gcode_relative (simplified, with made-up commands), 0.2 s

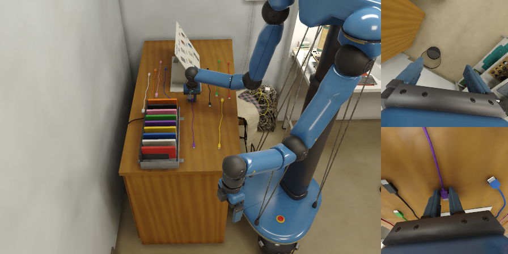R 332 -522 766, -11 -24 -97, 91 -40 0, 22. L 565 297 928, 0 0 -100, 0 100 0, 94. Base. Camera 945 822 1915, -30 -67 -68, -91 42 -1

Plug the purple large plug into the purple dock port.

T1 G91 G1 X0.0 Y0.0 Z0.0 A0.0 B0.0 C0.0 S0.0
